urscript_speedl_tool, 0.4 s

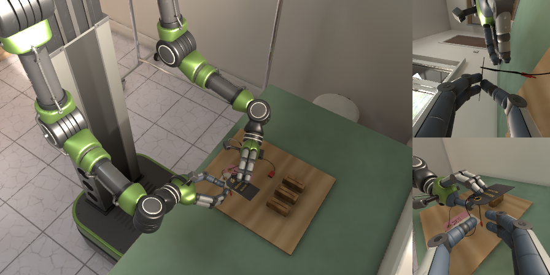R 57 956 587, 91 34 24, 25 1 -97, 14, tips 0 -16 145, 12 15 146, -12 15 146. L 118 930 603, -25 -15 -96, -7 99 -14, 0, tips 0 6 145, 12 -7 146, -12 -7 146. Base. Camera 1865, 1 78 63, 100 -1 0

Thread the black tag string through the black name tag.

speedl(in_tool([0.014, -0.002, 0.043, -0.01, 0.01, 0.04]), a=5) # right
rq_move(227) # right
set_thumb([0.000, 0.000, 0.000]) # right
set_index([0.000, 0.000, 0.000]) # right
set_middle([0.000, 0.000, 0.000]) # right
speedl(in_tool([0.000, 0.000, 0.000, 0.00, 0.00, 0.00]), a=5) # left
rq_move(254) # left
set_thumb([0.000, 0.000, 0.000]) # left
set_index([0.000, 0.000, 0.000]) # left
set_middle([0.000, 0.000, 0.000]) # left
set_base([0.000, 0.000, 0.000])
